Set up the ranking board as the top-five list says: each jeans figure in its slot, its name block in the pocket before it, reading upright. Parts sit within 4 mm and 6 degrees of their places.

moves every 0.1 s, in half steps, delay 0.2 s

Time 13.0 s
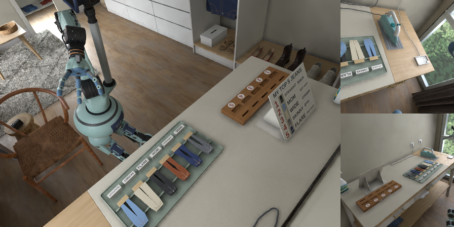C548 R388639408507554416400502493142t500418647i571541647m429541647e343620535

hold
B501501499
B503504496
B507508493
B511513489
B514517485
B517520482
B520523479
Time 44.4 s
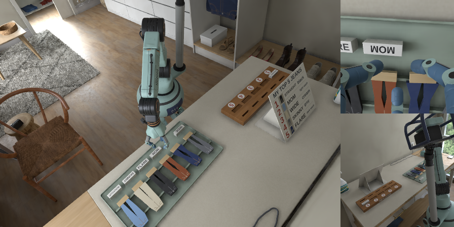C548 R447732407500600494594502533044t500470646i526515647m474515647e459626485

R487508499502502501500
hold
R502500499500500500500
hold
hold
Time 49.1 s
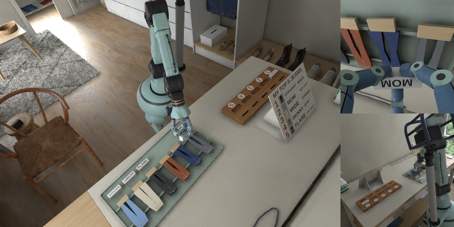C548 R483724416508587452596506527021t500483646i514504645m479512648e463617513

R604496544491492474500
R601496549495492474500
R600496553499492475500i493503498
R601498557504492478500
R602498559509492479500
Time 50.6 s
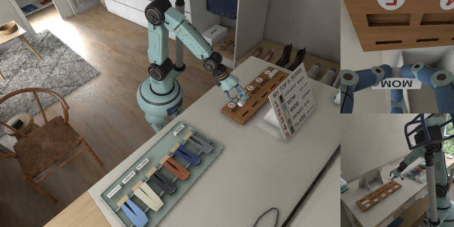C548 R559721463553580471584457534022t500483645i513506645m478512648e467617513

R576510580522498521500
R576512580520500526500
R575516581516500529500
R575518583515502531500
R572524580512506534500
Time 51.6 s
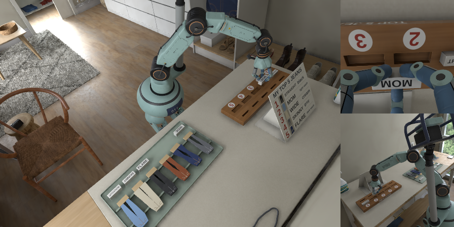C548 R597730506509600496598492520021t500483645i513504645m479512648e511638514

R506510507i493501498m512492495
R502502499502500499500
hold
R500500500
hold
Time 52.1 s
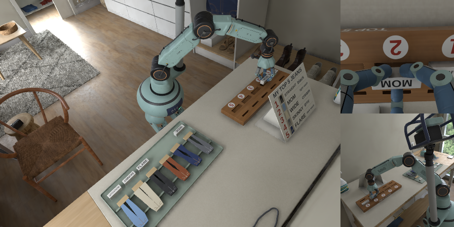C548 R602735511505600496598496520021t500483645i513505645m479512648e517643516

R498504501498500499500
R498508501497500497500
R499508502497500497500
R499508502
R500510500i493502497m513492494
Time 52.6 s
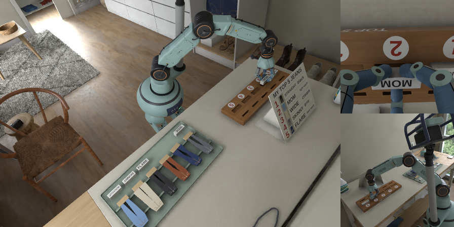C548 R601736511506600495598495520021t500483645i513505645m478512648e517643516

R500510500
R500510500
R500508500
R500508500
R500510500
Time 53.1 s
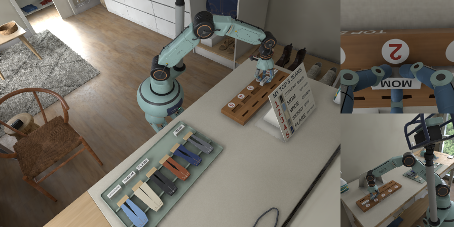C548 R601738512506600495598495520021t500483645i513505645m478512648e517643516

hold
hold
hold
R500500500502500501500t500501499i497501499m507496497
R502498499505500505500t500501500i499500500m501500500
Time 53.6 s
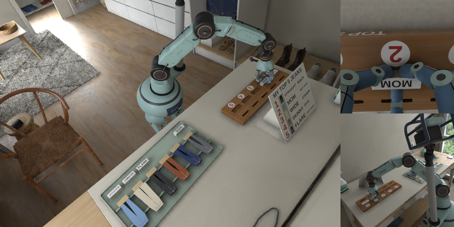C548 R601740512506600495598495520021t500483645i513505645m478512648e518644516

R501498498506500507500t500498500i502501500m498501500
R501498498506500507500t500496500i504502500m497502500
R500498500505500505500t500488501i512508501m493504499
R500498500505500505500t500486501i513510501m493504498
Rt500490501i510508501m497502498
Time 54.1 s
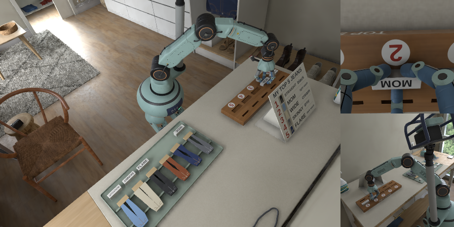C548 R602739511502600499598498520027t500480645i515506645m476514648e519646515

R502496499i505505501
R500488500m502500500
R500482500m501500500
R500478500
R500478500
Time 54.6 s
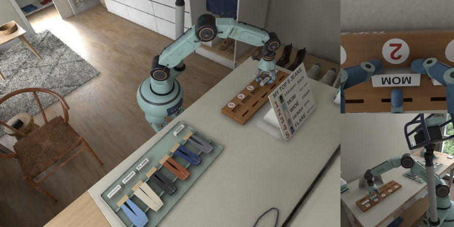C548 R602737511500600501598500520047t500469646i527515646m472516646e520647515

R500484500
hold
hold
hold
R492492492501502498500t500502499i497499499m503498499
R483484482501504496500t500505499i493496498m507496498
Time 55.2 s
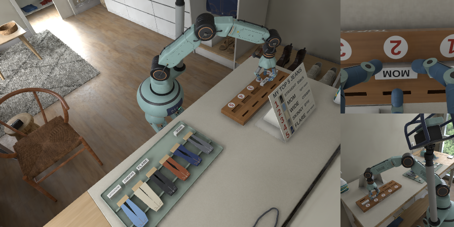C548 R602734511500600501598500520047t500469646i527515646m472516646e519645515

R465474464500506485500t500501500i498499500m502499500
R446466449499508475500t500504500i495497499m505497499
R433462440497510468500t500498501i503502501m498501501
R427466433497512466500m498501501
R427472431495514466500i504502501
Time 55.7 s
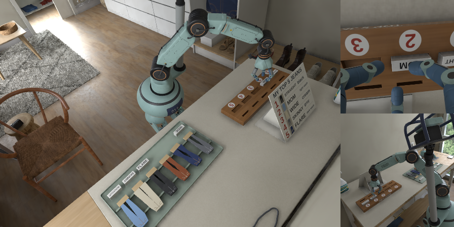C548 R595729504511599501598489516039t500471646i523513646m476514646e507635512

R428478427491516467500
R425482423488518470500
R422484420486520473500
R423488418485522477500
R423494418486522481500
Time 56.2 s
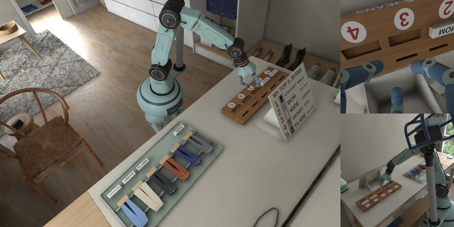C548 R576721484542590491591458504043t500470646i526515646m475515647e478620511

R423498418486522487500
R421500418487522491500
R422502420489522497500
R418506421490522501500
R415508426493522506500
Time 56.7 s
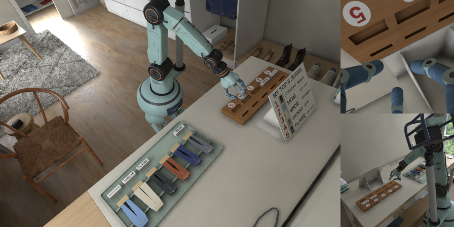C548 R555719462553580471582443493044t500470646i526515646m475515647e463616515

R409510428496524509500
R404512433499522513500
R400514441504522515500
R397514452511522518500
R396514461516522520500
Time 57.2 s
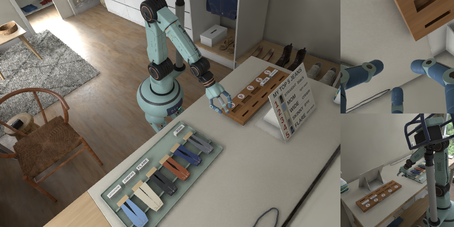C548 R531722443541580457582447479044t500470646i526515646m475515647e460615518

R394514469520520521500
R392514478525520522500
R397516489529520521500
R408516497530520519500
R416518503533518516500
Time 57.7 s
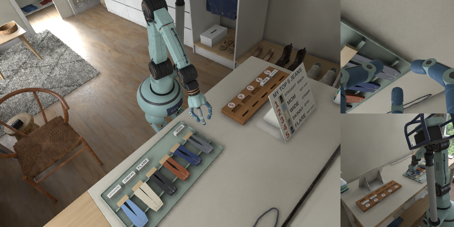C548 R502725434519592465583466457044t500470646i526515646m475515647e461616518

R422522505535516515500
R433526506530514512500
R444528507525512508500
R460524507516510506500
R478518504509506504500
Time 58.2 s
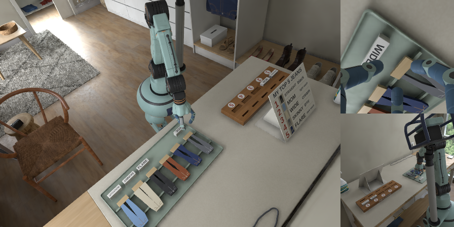C548 R479731435503600491578492438044t500470646i526515646m475515647e464617509

R490510503505502503500
hold
hold
hold
R499510498500502500500
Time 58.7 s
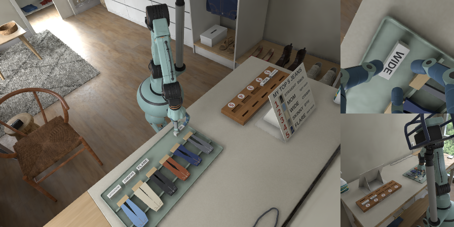C548 R473735437500600500575500434044t500470646i526515646m475515647e465619504

R499522498500504500500
R499532498500506500500
R500538500
R500532500500502500500
R500520500
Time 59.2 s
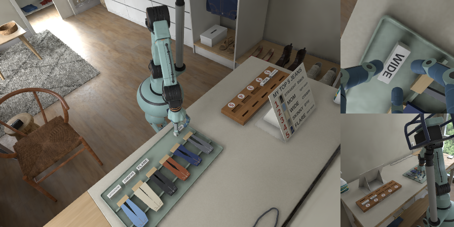C548 R473739436500600500573500432044t500470646i526515646m475515647e465620501

R500508500
hold
hold
Rt500512500i490494500m510494500
hold
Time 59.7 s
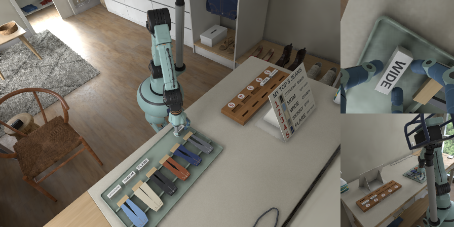C548 R473744436500600500572500431044t500470646i526515646m475515647e466621498

Rt500512500i490494500m511494500
Rt500501499i499499499m502499499
R500502500t500504497i497496497m503496497
Rt500506496i496495496m503494496
R500496500t500509497i493493497m506493497
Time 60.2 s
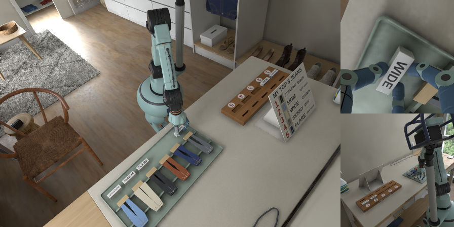C548 R473744436500600500572500431028t500477648i518512647m483512647e466621498

R500486500t500510497i495494498m505494498
R500474500t500509497i494495497m506495497
R500462500
R500458500
R500460500
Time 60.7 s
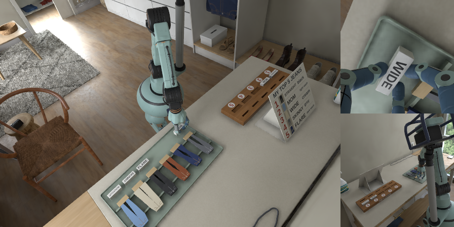C548 R473740436500600500572500431024t500477647i515511645m486511645e465620500

R500472500i498495499m502494499
hold
hold
Ri496495498m504495498
hold
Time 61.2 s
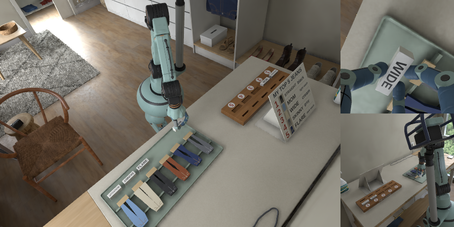C548 R473733436500600500572500431023t500477647i514511645m486511645e464618505

R506496498
R516490498496496499500
R534484497486494496500
R555482497478496494500
R567480496473498491500
R578482495469498486500
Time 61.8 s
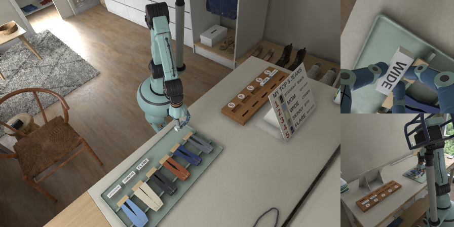C548 R477731436501600495574496433022t500477647i513511645m487511645e464618508

R584484495468500482500
R589486498471500477500
R596484502472500475500
R597484506478502473500
R601484513484502471500
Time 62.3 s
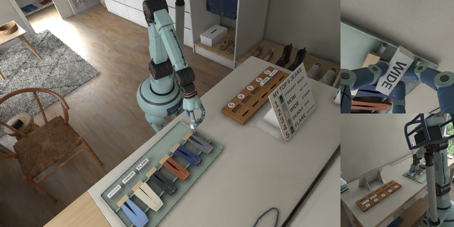C548 R499726434515594468572468438022t500477647i513511645m487511645e462616517

R600482522489500470500
R597480535496500472500
R593480549504500476500
R587484559509498481500i498495498m502494498
R583490566515496486500
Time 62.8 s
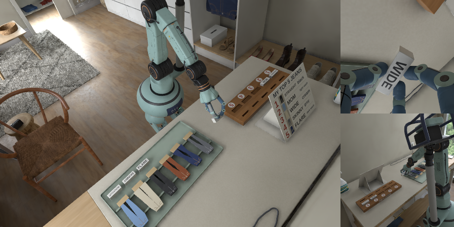C548 R526721438536582456559443443022t500477647i513511645m487511645e461616518

R583496572521496492500
R581500575525494499500
R580504577527494507500
R577510576529494515500
R576516572529496521500
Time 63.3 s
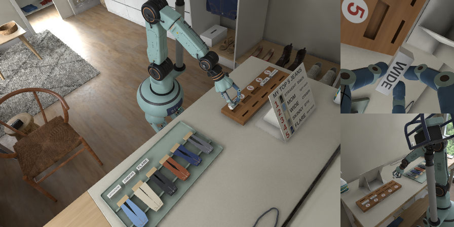C548 R548719456545584469555447436022t500477647i513511645m487511645e463616516

R575520568526496526500
R573522567523498529500
R569524560521500530500
R565526554517500533500
R565530553514500534500
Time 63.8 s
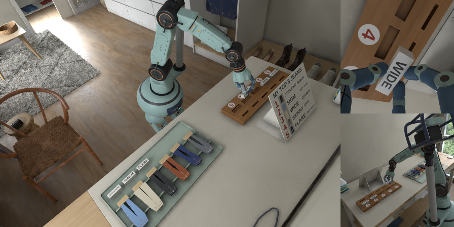C548 R568723476526596491565476428022t500477647i513511645m487511645e481622509

R561532547511502530500
R551534542506502523500
R538530533504500515500
R525524522502498508500m503495498
R511514511
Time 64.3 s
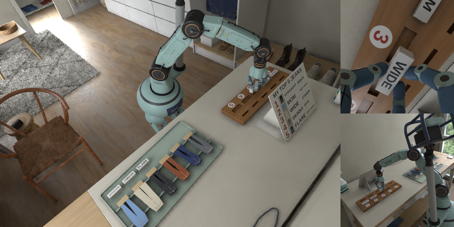C548 R584731490498600502567503426022t500477647i513511645m487511645e507637506

hold
R500500500
hold
hold
R500502500
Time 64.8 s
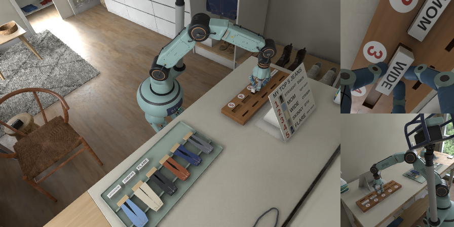C548 R587734493494600503568506427022t500477647i513511645m487511645e512641507

R500506500501500502500
R500508500
R502510499501500502500
R500510500
R500510500
R500510500
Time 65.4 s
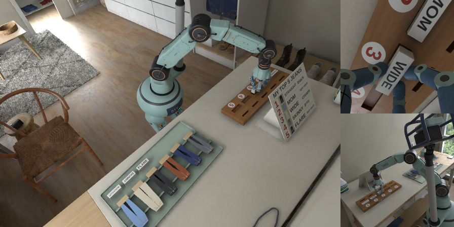C548 R588736493493600503567507427022t500477647i513511645m487511645e513642507

R500510500
R500510500
R499512498
R499510498
hold
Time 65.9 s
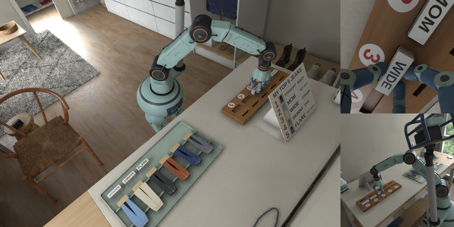C548 R587739493493600503567507427021t500477647i513510644m488511645e514643507

hold
Rt500507498i499497499m502496499
R500498500497500497500t500502500i500499500m501499500
R500498500495500495500t500499500i501501500m499501500
R500498500495500495500t500497500i503502500m497502500
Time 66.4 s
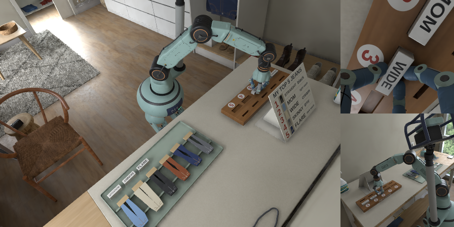C548 R587740493493600503567507427021t500477647i513510644m488511645e514643506

R500500500495500497500t500495499i505502500m495502500
R502498499497500497500t500491499i512505501m487505501
R500498500t500494499i511504502m488504501
R500496500t500497500i509503502
R500488500i505501501
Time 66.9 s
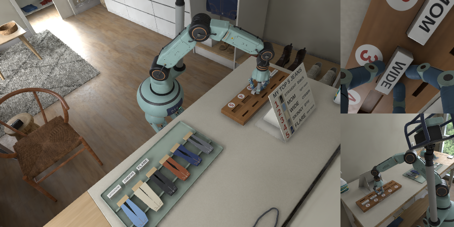C548 R588739493496600499568502426032t500471647i518513645m483513645e512641507

R500482500t500501500m498500500
R500478500
R500476500
R500486500
hold
